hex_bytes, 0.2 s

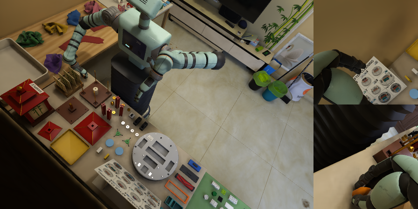R -319 1304 951, 0 100 0, 93 0 -37, 8, tips 13 28 104, 20 48 105, 5 50 105. L 100 765 498, -1 100 0, 60 1 80, 81, tips 13 10 103, 18 -89 104, 3 -90 105. Base. Camera 1320, 19 85 50, 98 -22 0

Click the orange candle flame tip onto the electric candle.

7FA7FB7E0800800800FFF8037FD80D800800800800800800800800800800800800000800800800800800800800800800800800800
